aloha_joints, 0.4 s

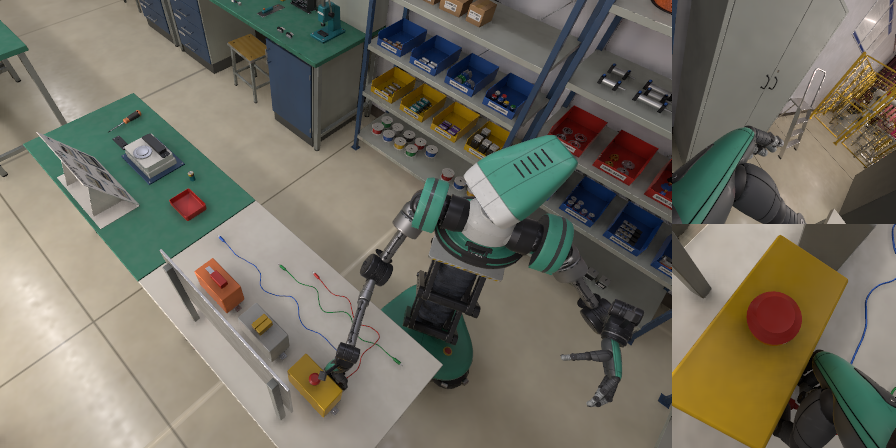R joints 43 19 -16 61 19 -92 122, 607 -292 42, 37 46 -81, -32 -76 -57, 1, tips 16 35 106, 19 56 108, 6 46 63, -10 43 56, -22 42 51. L joints 28 50 19 129 59 -84 93, 475 291 492, 57 -72 -41, -76 -65 9, 96, tips 15 12 123, 21 -106 124, 4 -106 125, -13 -107 122, -28 -104 102. Torso joints 317. Base. Camera 1002 -229 1566, -56 -18 -81, -36 93 5
[0.497, 0.872, 0.328, 2.257, 1.028, -1.464, 1.622, 1.00, 0.015, 0.012, 0.123, 0.021, -0.106, 0.124, 0.004, -0.106, 0.125, -0.013, -0.107, 0.122, -0.028, -0.104, 0.102, 0.753, 0.325, -0.276, 1.058, 0.333, -1.598, 2.126, 0.01, 0.016, 0.035, 0.106, 0.019, 0.056, 0.108, 0.006, 0.046, 0.063, -0.010, 0.043, 0.056, -0.022, 0.042, 0.051, 0.317, 0.000, 0.000, 0.000]

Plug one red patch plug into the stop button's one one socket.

[0.495, 0.872, 0.332, 2.260, 1.030, -1.465, 1.622, 1.00, 0.015, 0.012, 0.123, 0.021, -0.106, 0.124, 0.004, -0.106, 0.125, -0.013, -0.107, 0.122, -0.028, -0.104, 0.102, 0.730, 0.332, -0.271, 1.101, 0.333, -1.613, 2.135, 0.00, 0.020, 0.052, 0.096, 0.023, 0.039, 0.095, 0.006, 0.045, 0.062, -0.010, 0.043, 0.056, -0.021, 0.041, 0.051, 0.317, 0.000, 0.000, 0.000]
